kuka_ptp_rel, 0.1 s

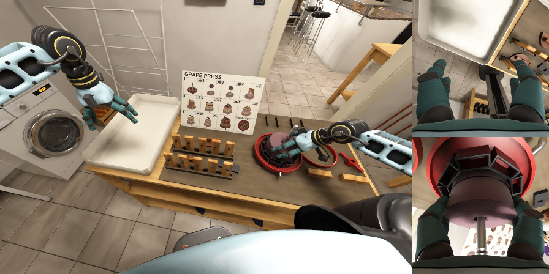R joints 92 114 -110 120 -92 48 72, 373 -448 961, 43 17 -89, -37 93 0, 106, tips 20 -61 132, 19 61 132, -19 68 130, -19 -68 130. L joints 102 40 -90 84 -82 98 -46, 529 201 1129, 0 0 -100, 0 -100 0, 112, tips 19 66 131, 19 -66 131, -19 -66 131, -19 66 131. Torso joints 768. Base. Camera 126 -20 1462, 60 -15 -79, -25 -97 0

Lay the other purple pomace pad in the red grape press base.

R: PTP_REL {A1 0.23, A2 1.19, A3 1.92, A4 0.84, A5 0.98, A6 2.06, A7 -0.37}
R: GRIP(111.7)
R: SET_thumb({thumb_x -0.4, thumb_y -5.5, thumb_z -2.6})
R: SET_index({index_x 0.0, index_y 5.7, index_z -2.6})
R: SET_middle({middle_x 0.0, middle_y 3.2, middle_z -1.7})
R: SET_ring({ring_x 0.0, ring_y -3.1, ring_z -2.2})
